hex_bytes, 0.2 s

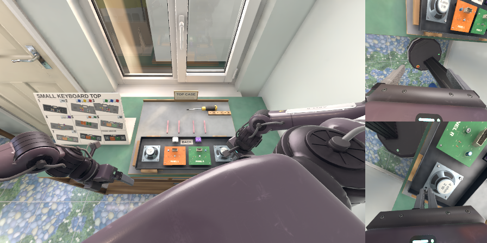R 249 661 245, 0 100 0, -54 0 84, 8. L -245 561 105, 35 93 -10, 94 -35 1, 110. Base. Head -30 55. Camera 736, 0 82 57, 100 0 0

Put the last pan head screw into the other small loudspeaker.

8067F8858800800800FFF8047FD800800800800000800800800800800
